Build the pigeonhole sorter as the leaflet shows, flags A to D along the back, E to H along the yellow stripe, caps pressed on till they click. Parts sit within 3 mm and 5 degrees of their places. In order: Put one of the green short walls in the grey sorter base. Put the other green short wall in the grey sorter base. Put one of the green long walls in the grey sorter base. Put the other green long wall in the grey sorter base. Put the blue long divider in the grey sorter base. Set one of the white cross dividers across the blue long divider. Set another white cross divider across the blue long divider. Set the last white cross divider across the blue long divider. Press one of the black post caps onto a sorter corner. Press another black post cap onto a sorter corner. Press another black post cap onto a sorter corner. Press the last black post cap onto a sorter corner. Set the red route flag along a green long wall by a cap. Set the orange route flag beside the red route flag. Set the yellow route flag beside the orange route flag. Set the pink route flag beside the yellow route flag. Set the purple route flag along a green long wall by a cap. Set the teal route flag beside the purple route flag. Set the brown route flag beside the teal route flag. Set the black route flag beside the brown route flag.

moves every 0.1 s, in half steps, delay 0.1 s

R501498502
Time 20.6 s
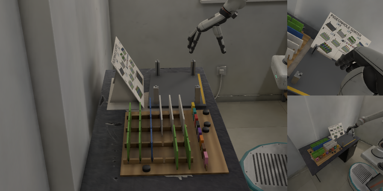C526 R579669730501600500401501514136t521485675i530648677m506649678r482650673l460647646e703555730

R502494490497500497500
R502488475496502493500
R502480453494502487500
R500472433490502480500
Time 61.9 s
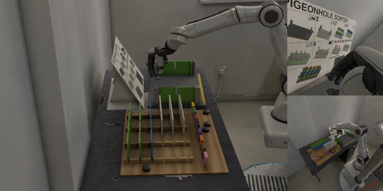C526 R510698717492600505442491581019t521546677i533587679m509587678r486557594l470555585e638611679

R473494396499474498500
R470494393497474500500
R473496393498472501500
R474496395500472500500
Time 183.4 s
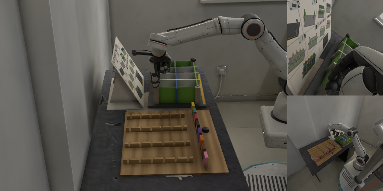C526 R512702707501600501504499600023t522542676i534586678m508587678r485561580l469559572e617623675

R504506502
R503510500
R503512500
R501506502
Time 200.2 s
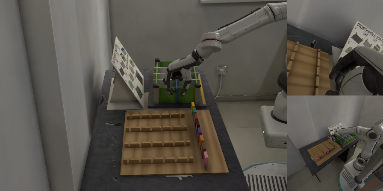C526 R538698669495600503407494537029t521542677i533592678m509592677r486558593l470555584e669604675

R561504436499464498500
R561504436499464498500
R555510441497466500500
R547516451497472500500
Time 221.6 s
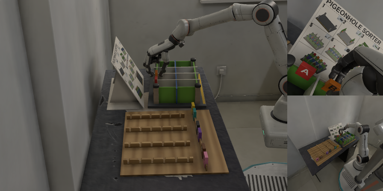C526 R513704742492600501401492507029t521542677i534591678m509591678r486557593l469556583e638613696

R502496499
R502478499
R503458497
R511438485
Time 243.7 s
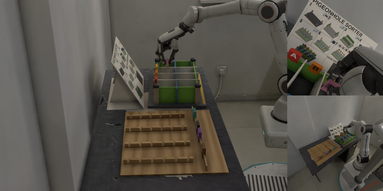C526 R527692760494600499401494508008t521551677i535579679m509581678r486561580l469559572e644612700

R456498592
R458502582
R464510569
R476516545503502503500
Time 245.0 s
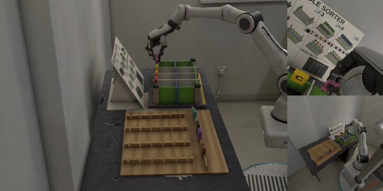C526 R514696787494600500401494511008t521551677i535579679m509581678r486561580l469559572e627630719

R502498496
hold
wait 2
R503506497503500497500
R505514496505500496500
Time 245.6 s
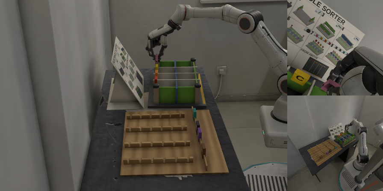C526 R514696787494600500401494511008t521551677i535579679m509581678r486561580l469559572e627629719

R502520496
R503522497
R502524499
R502520499
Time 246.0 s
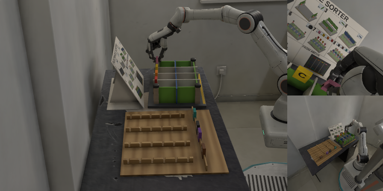C526 R514700787495600502401495511008t521551677i535579679m509581678r486561580l469559572e627629718

R502512499
hold
hold
Rt502508498i499495498m500496498
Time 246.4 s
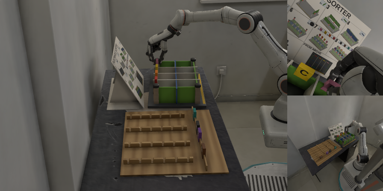C526 R514703787495600502401495510008t521551677i535579679m509581678r486561580l469559572e627630719

Rt499500500i500499500m500499500
Rt500499500i500501500m500501500
Rt500499500i500502500m500502500
Rt500499500i500503500m500503500
Rt500498500i500503500m500503500
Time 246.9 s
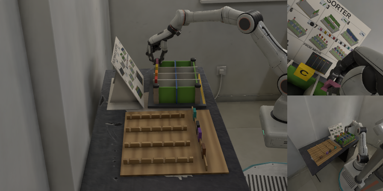C526 R514703787495600502401495511012t521548678i535580679m509583678r486561580l469559572e627630719

Rt501493499i499510499m500508500r500499502l501498504
Rt501493499i499510499m500508500r500497509l500498504
Rm500505500r500499507l501497508
Rr500499504
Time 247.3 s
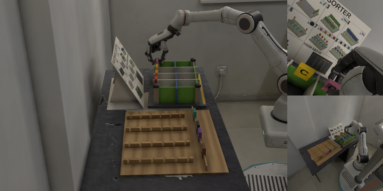C526 R514703787495600502401495511028t521542677i534591678m509592678r486558586l469557576e627630719

Rr500500503l501500504
Rr500500503l501500503
Rr500500503
Ri500499500r500500503l500500502
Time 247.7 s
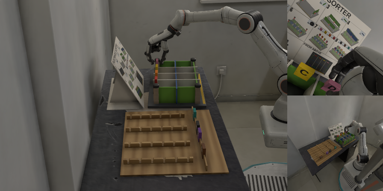C526 R514703787495600502401495511030t521541677i534592678m509592678r486558590l470556582e627630719

R502486499l500500502
R502466499r500499502
R508452482
R521454452500498500500r500499501
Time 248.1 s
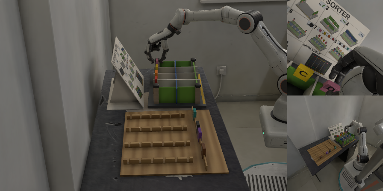C526 R514700787495600502401495511029t521541677i534591678m509592678r486558593l470556584e627629718

R535466424
R543482406500498500500
R545494399
R546498395499496498500
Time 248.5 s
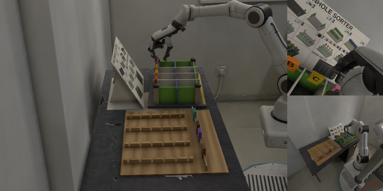C526 R520694773494600502401494510029t521541677i534591678m509592678r486557594l470556585e636618708

R546498395
R544500395
R539500393499496498500
R535498395
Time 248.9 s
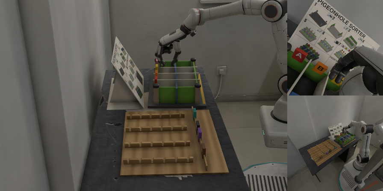C526 R530694750494600502401494508029t521541677i534591678m509592678r486557594l470556585e649608693

R534500393496496498500
R532500392
R530500391
R525498390499496498500
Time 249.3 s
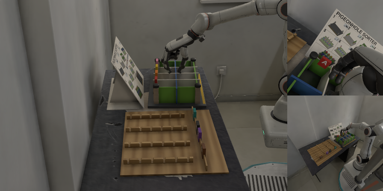C526 R538694727494600502400494506029t521541677i534591678m509592678r486557594l470556585e662604682

R523498389
R520500389
R518500391497496500500
R517498392
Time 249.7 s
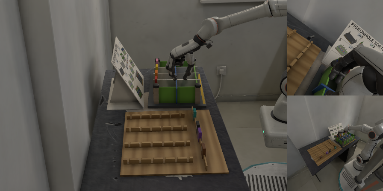C526 R543694703494600502400494505029t521541677i534591678m509592678r486557594l470556585e674603675

R518498388
R518500388497496500500
R518500388
R520500389
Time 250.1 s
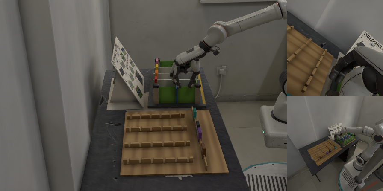C526 R547694679494600502400494503029t521541677i534591678m509592678r486557594l470556585e683604675

R520500389497498500500
R518500388497496500500
R518500388
R518502388496496498500
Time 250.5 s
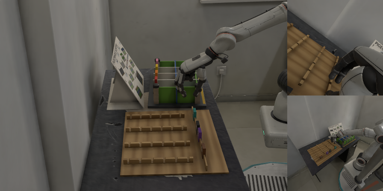C526 R551694656493600502400493501029t521541677i534591678m509592678r486557594l470556585e686604678

R518502391
R520504389
R518516396499496498500
R516530412
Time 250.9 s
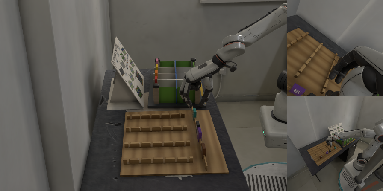C526 R555695631493600501400493500029t521541677i534591678m509592678r486557594l470556585e681604680

R511538437496498498500
R505538469
R502528490
hold
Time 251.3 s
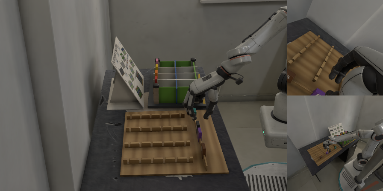C526 R557702617493600501400493498029t521541677i534591678m509592678r486557594l470556585e674603677

hold
hold
hold
R501500504
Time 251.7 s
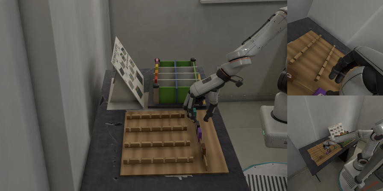C526 R557704617494600500400494498029t521541677i534591678m509592678r486557594l470556585e674603676

R500500506
hold
hold
hold
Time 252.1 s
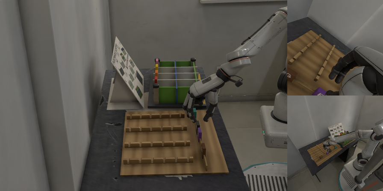C526 R557704617494600500400494498029t521541677i534591678m509592678r486557594l470556585e674603676

R503514503
R503530503
R501544502
R501548502500498500500
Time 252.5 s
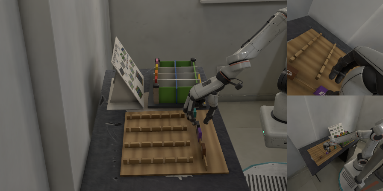C526 R557710617494600500400494498029t521541677i534591678m509592678r486557594l470556585e672603675

R503550503
R501546502t500503500i500497500m500497500
R501536502t500505500i500495500m500495500
R501524502t500505500i500495500m500495500
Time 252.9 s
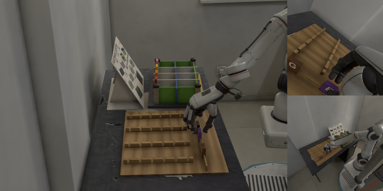C526 R558719617494600501400494497026t522542677i534589678m509590678r486557594l470556585e668604673

R501510502t500505500i500494500m500494500
Rt500504500i500494500m500494500
Rt500504500i500494500m500494500
R501496502t500504500i500494500m500494500
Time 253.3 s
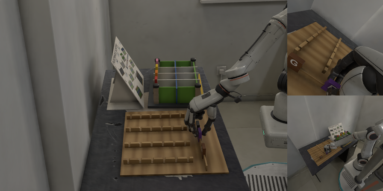C526 R558721617494600500400494497012t522549677i534581678m509582678r486557594l470556585e667604672

R501484502t499500500i500499500m500494500
R500472503t500505499i499497499m500498499
R500458503t501511497i499496498m499498498r500500496l501500497
R501454502t501515495i499494497m499496496l501501496
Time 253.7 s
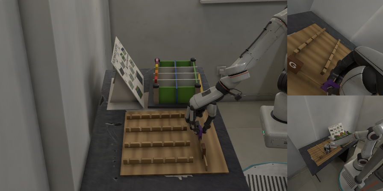C526 R558717618494600500400494497010t522548677i534580678m509579679r486557593l470556585e668604673

R501458502r500500496
R501468502t501513496i498492498m500493497r500500496l501501496
R501482502r500500496
Rr500501496l500501497
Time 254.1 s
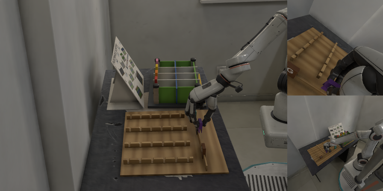C526 R558710617494600500400494497008t521550676i534579678m509580678r486557587l470557579e672603675

Rr500501496l500501497
hold
R500496503r500501496l500501497
R499480508
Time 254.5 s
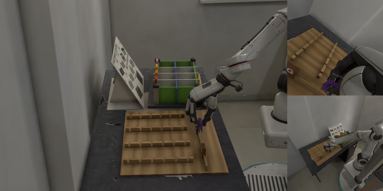C526 R558709617494600500400494497008t521550676i534579678m509580678r486558583l470558575e672603675

R500462518r499502498l500501497
R500452545
R498454574500502500500r499502499
R497466596
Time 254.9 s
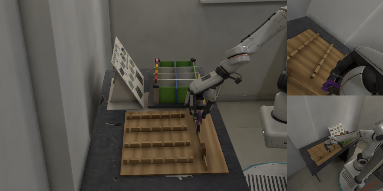C526 R557701626494600500400494498008t521550676i534579678m509580678r486560580l469559572e679604679

R497478606500502500500
R496486610500502500500
R496488610502504499500
R496490610502504499500
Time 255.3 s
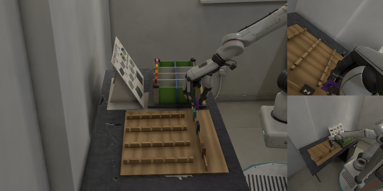C526 R556697646494600499400494499008t521550676i534579678m509580678r485561580l469559572e687605680

R496488610
R496490613502502499500
R496490613502504499500
R497490612
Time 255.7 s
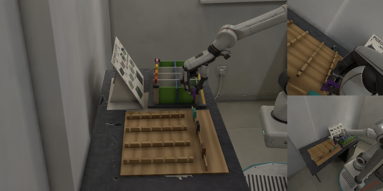C526 R555695673495600498400495501008t521550676i534579678m509580678r485561580l469559572e691605675

R500488612503504500500
R504490611
R509490610503502497500
R516490609503504497500
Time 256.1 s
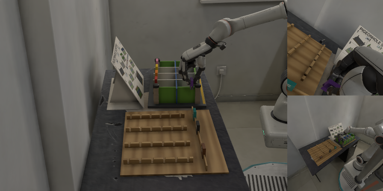C526 R555693693495600498400495503008t521550676i534579678m509580678r485561580l469559572e688605672

R524492606
R537500590
R544508571502502499500
R534518545
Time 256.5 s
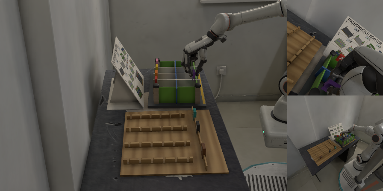C526 R561692714495600498400495504008t521550676i534579678m509580678r485561580l469559572e684604670

R518524521
R507518508
hold
R502500499
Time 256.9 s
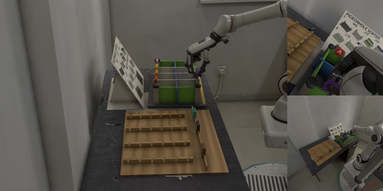C526 R564696719495600498400495505008t521550676i534579678m509580678r485561580l469559572e683604669

R502500499502500499500
hold
R500498500
hold
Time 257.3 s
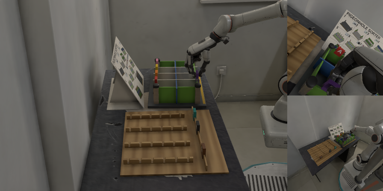C526 R565696719496600499400496505008t521550676i534579678m509580678r485561580l469559572e683604669

hold
R500500497
hold
hold
Rt503513496r500501499
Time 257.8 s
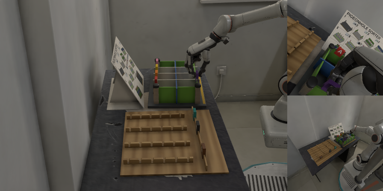C526 R564696719496600499400496505008t521550676i534579678m509580678r485561580l469559572e683604669

hold
hold
R503508500
R504516502498500501500
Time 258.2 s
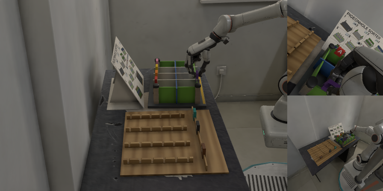C526 R564696719496600499400496505008t522550676i534579679m509579678r486561579l469559572e683604669

R503522500
R503524500
R502524499
R500520500
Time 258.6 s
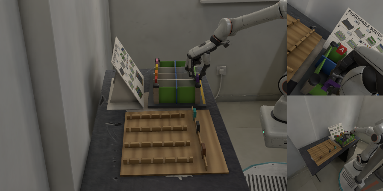C526 R565701719495600498400495505008t522550676i534579679m509580678r486561579l469559572e682604669

R500512500
hold
hold
hold
Rt501507498i499496499m500497499
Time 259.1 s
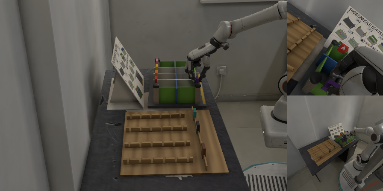C526 R565703719495600498400495505008t522550676i534579679m509579678r486561579l469559572e681604670

R500500500t500499500i500499500m500499500
Ri500501500m500501500
Rt500499500i500502500m500502500
Rt500499500i500503500m500503500
Rt500498500i500503500m500503500
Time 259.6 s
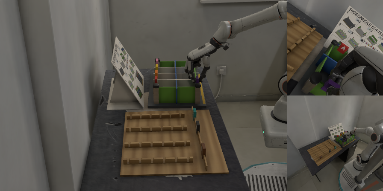C526 R565703719495600498400495505012t522548677i534581679m509581678r486561579l469559572e681604670

Rt500492500i500510500m500509500r500497504l501498505
Rt500494500r500496505l500498504
Rm500506500r500498508l501498508
Ri500502499r500499505l501499505
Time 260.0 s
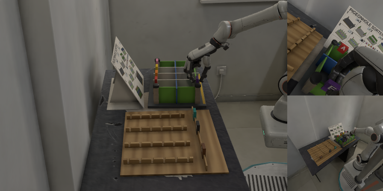C526 R565703719495600498400495505027t521542677i534590679m509589678r486558583l469557576e681604670

Rl500500503
Rr500500503l500500502
Rr500500503l500500502
Rr500500503l501500502
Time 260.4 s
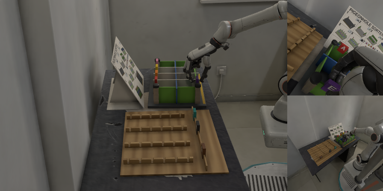C526 R565703719495600498400495505029t521541677i534592678m509591678r486557590l469556581e681604670

R503488500r500500503l501500502
R503468500r500500503
R498456483l500499502
R490462450500498500500
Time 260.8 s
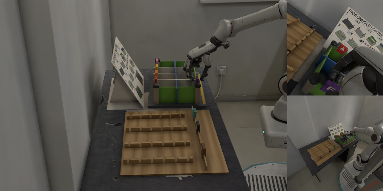C526 R565699718495600498400495505030t521541677i534592678m509592678r486557593l470556584e684604669

R485478420
R484494400500496500500l501500500
R484506391501494502500
R484510388
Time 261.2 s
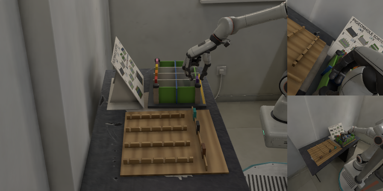C526 R562695704495600499400495503030t521541677i534592678m509592678r486557594l469555585e689605668

R483510390500496503500
R483510390498494501500
R484514394498494501500
R488520407
